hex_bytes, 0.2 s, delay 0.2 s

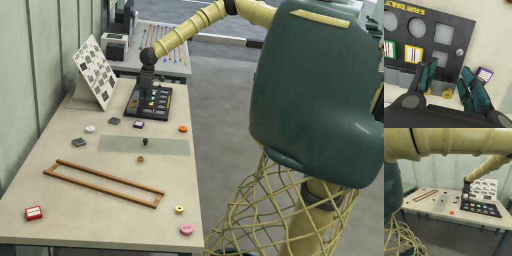R -132 758 1589, 0 100 0, -8 0 -100, 55. Base. Camera 835, 6 48 87, 99 -13 0

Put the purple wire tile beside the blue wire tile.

7F69E17FF7FB8198587AF800800800
